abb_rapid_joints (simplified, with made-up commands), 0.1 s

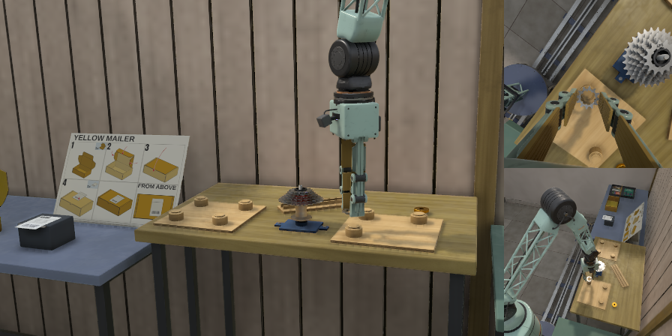R joints 39 37 125 0 17 -70, 508 -387 89, 1 0 -100, 51 -86 1, 49. Torso joints 229. Base. Camera 228 912 463, 37 -90 -21, -93 -37 -4
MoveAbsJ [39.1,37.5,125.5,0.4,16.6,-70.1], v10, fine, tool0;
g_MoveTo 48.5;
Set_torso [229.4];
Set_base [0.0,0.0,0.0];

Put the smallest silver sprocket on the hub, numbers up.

MoveAbsJ [38.3,35.2,121.4,0.7,23.5,-72.2], v300, fine, tool0;
g_MoveTo 39.3;
Set_base [0.1,-0.1,0.0];
